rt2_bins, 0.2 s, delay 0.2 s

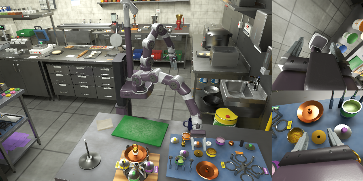R 515 -551 53, 8 -76 -64, -99 -11 1, 65. L 318 388 234, 18 -11 -98, 32 -93 16, 94. Base. Camera 334 -1521 1041, -19 85 -50, 98 20 -5

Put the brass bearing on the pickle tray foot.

0 128 127 123 128 128 128 79 128 128 128 128 128 128 0 128 128 128
